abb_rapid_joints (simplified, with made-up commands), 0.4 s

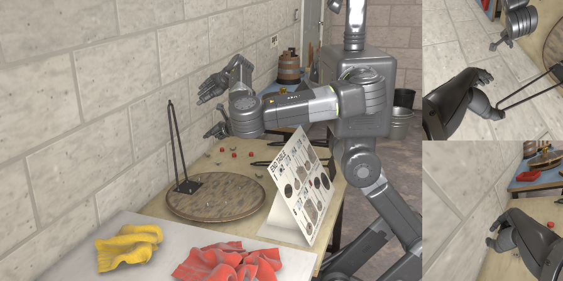R joints 20 40 -40 101 -23 -97 161, 495 -402 144, 80 -26 -54, -30 -95 1, 7, tips 15 31 124, 15 63 125, 7 44 74, -10 40 66, -21 39 59. L joints 81 6 -75 100 40 -66 -24, 491 -157 373, 82 1 -57, 10 98 16, 81, tips 15 2 124, 21 -95 125, 4 -94 125, -12 -95 122, -28 -96 107. Torso joints 330. Base. Camera 381 1360 818, 5 -93 -37, -100 -4 -4
T_ROB_R: MoveAbsJ [20.0,39.6,-39.9,101.4,-22.7,-96.6,160.7], v10, fine, tool0;
T_ROB_R: g_MoveTo 7.5;
T_ROB_R: Set_thumb [14.8,30.9,124.1];
T_ROB_R: Set_index [15.4,62.8,125.3];
T_ROB_R: Set_middle [6.5,43.9,74.0];
T_ROB_R: Set_ring [-9.6,40.1,66.4];
T_ROB_R: Set_little [-20.9,39.3,59.3];
T_ROB_L: MoveAbsJ [80.8,5.8,-75.0,99.9,40.1,-66.3,-24.1], v10, fine, tool0;
T_ROB_L: g_MoveTo 81.2;
T_ROB_L: Set_thumb [15.2,1.6,124.1];
T_ROB_L: Set_index [21.5,-94.9,125.2];
T_ROB_L: Set_middle [4.0,-94.3,125.2];
T_ROB_L: Set_ring [-12.5,-95.5,122.0];
T_ROB_L: Set_little [-27.8,-96.0,106.5];
Set_torso [330.0];
Set_base [0.0,0.0,0.0];

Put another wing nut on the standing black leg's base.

T_ROB_R: MoveAbsJ [25.3,21.6,-17.9,78.2,-26.1,-103.9,149.8], v300, fine, tool0;
T_ROB_R: Set_thumb [14.6,31.0,124.1];
T_ROB_R: Set_index [15.1,62.2,125.3];
T_ROB_R: Set_middle [6.5,44.0,73.4];
T_ROB_R: Set_little [-20.7,39.3,59.3];
T_ROB_L: MoveAbsJ [80.8,5.7,-75.0,99.8,40.1,-66.3,-24.1], v10, fine, tool0;
T_ROB_L: g_MoveTo 80.8;
T_ROB_L: Set_thumb [15.3,1.7,123.9];
T_ROB_L: Set_index [21.4,-95.4,125.0];
T_ROB_L: Set_middle [4.1,-93.8,125.0];
T_ROB_L: Set_ring [-12.5,-95.6,122.0];
Set_base [0.1,0.1,0.0];
